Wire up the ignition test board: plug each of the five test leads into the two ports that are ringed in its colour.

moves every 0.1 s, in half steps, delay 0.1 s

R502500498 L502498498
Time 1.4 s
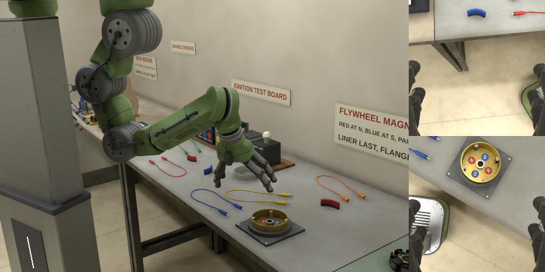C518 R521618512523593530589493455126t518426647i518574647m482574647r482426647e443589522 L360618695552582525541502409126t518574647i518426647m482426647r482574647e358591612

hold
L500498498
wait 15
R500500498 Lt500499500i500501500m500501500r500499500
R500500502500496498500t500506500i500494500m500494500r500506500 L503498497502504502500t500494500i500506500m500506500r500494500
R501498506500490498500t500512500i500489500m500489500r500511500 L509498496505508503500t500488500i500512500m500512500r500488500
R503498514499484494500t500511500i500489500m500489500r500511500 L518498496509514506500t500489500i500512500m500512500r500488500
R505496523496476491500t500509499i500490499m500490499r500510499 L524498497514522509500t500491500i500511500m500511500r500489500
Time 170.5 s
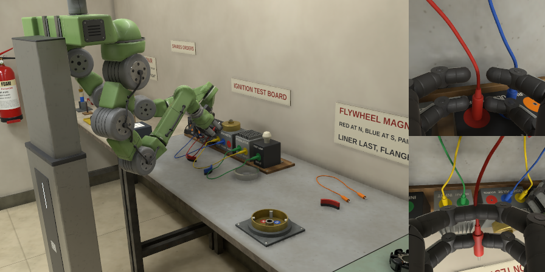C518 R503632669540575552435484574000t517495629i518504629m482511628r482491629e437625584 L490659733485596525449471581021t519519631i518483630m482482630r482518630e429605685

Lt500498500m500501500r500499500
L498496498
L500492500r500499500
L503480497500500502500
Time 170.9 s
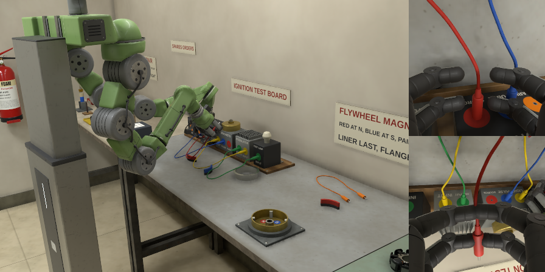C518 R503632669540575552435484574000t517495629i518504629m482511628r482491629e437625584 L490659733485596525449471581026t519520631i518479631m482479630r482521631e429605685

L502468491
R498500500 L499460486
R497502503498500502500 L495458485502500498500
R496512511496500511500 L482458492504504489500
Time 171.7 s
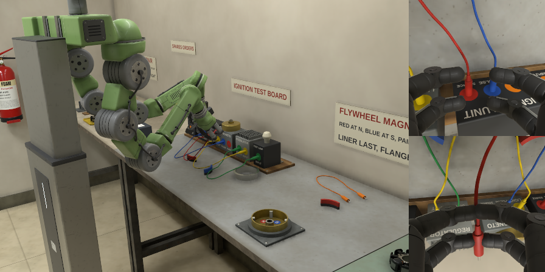C518 R503638674529583547437480575000t517495629i518504629m482511628r482491629e443624592 L485644731500596530452474584025t519520631i518479630m482480630r482520631e419609681

R495560554479500543500 L425464514531584483500
R501558553480500543500 L427464513541592491500
R507554554482502539500 L431466513549590498500
R511542545484502530500 L447474509548584506500
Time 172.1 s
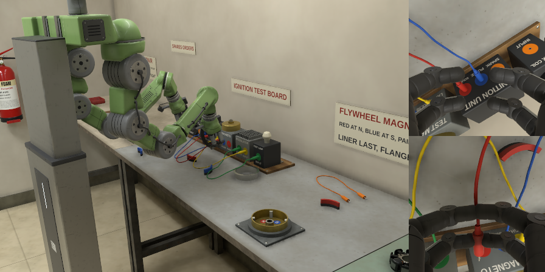C518 R501652686500594533445473579000t517495629i518504629m482511628r482491629e456619608 L470636735533586539500458591025t519520631i518479630m482480630r482520631e394621673

R515526534490500519500 L466484505546576517500
R516514519496500509500 L482492502539558520500
R512504510 L494496499526538517500
R507498503 L498498498514520509500
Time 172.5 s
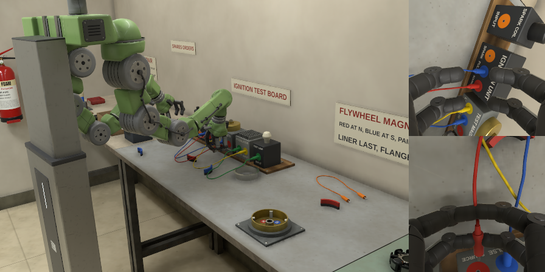C518 R504659693485596524450471582000t517495629i518504629m482511628r482491629e465613619 L463632737549576543548436560025t519520631i518479630m482480630r482520631e382624666

hold
hold
L500498498500500500500
hold
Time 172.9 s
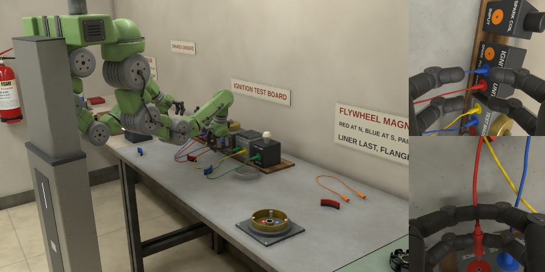C518 R505659694485596525450471582000t517495629i518504629m482511628r482491629e466612620 L463632737550575543555434551025t519520631i518479630m482480630r482520631e381624666

hold
R502500500
R507498503500502502500
R509498504
R509496504500502500500
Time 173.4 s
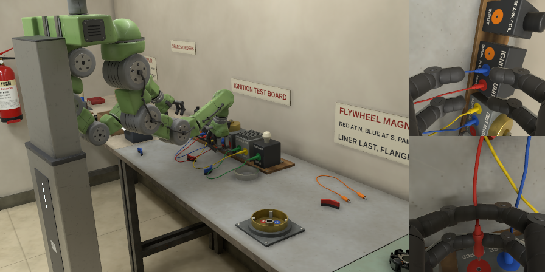C518 R505659694485596525451471582000t517495629i518504629m482511628r482491629e467612620 L463632736550575543555434551025t519520631i518479630m482480630r482520631e381624666

R507498505
R507498505
R507498503
R509498502
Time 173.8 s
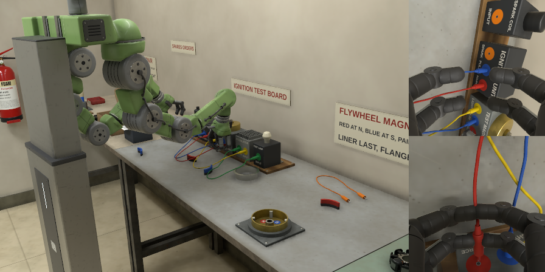C518 R507659696485596525451471582000t517495629i518504629m482511628r482491629e468611622 L463632736550576543555434551025t519520631i518479630m482480630r482520631e381624666

R509498504
R509498504
R509498504
R509498506
